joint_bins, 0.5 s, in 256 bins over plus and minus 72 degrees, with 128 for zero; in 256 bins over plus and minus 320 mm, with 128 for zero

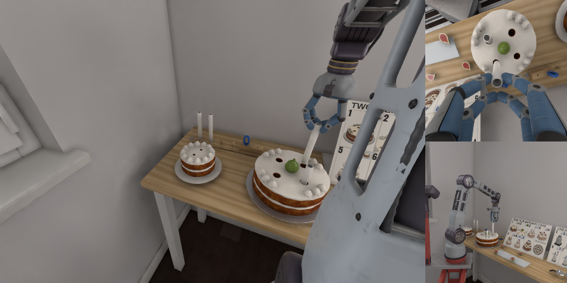R joints 49 7 107 0 65 -75, 613 -338 242, 0 0 -100, 89 45 0, 13, tips 18 -13 147, 18 16 146, -18 7 144, -18 -5 144. Torso joints 297. Base. Head -26 34. Camera 323 152 507, 74 -36 -57, -43 -90 0

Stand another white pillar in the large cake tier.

128 128 133 127 122 128 0 128 128 128 128 128 128 128 128 128 128 128 128 128 128 128 128 128 128
